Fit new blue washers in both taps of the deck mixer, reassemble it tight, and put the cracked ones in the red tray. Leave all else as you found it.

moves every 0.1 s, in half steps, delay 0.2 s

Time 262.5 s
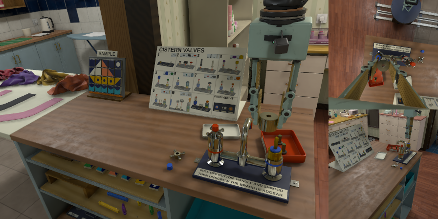C527 R563585388498600501411498546045e499418333

hold
R499500501
hold
R500502500
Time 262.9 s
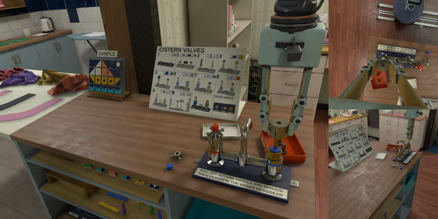C527 R565587386500600500411500546045e500419333

R500514500
R500526500
R500536500
R500540500
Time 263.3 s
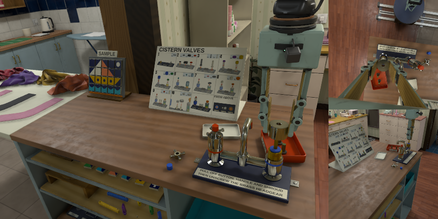C527 R565589386500600500411500546045e501420334

R500544500
R499544501
R499542501
R501542499
